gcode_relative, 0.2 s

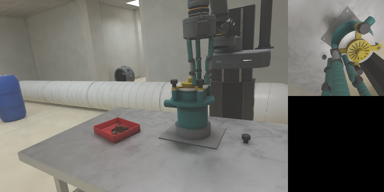R 568 0 989, -1 0 -100, -10 -99 0, 33. Camera 1204 192 1104, -81 -54 -23, -54 84 -9

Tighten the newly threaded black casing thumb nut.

G91 G1 X-0.2 Y-0.1 Z0.3 A0.3 B-0.6 C25.2 S33.3
